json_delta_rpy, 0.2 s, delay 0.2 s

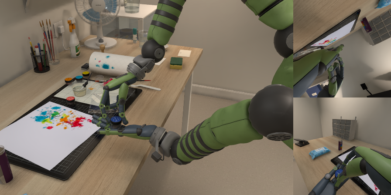R 578 -402 127, 26 41 -87, 94 -31 13, 23, tips 16 12 146, 15 64 144, 7 37 67. L 581 -394 192, 39 -42 82, -48 67 57, 31, tips 63 -122 85, 27 -162 113, 4 -174 119. Camera 821 330 646, -37 -78 -50, -90 43 1

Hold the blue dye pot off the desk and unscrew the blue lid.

{"right": {"grip": 0.21, "thumb": {"thumb_x": -0.1, "thumb_y": -3.1, "thumb_z": 0.0}, "index": {"index_x": -0.1, "index_y": 3.0, "index_z": 1.0}}}
